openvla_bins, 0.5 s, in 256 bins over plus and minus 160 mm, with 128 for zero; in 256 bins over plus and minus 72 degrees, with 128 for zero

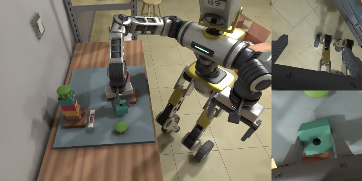R -67 72 859, 3 69 72, -97 19 -15, 52. L 289 108 594, 2 69 73, -66 -53 53, 110. Camera 742, -2 -69 -73

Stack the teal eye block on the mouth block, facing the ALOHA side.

132 66 83 129 161 163 97 128 128 128 128 128 128 255
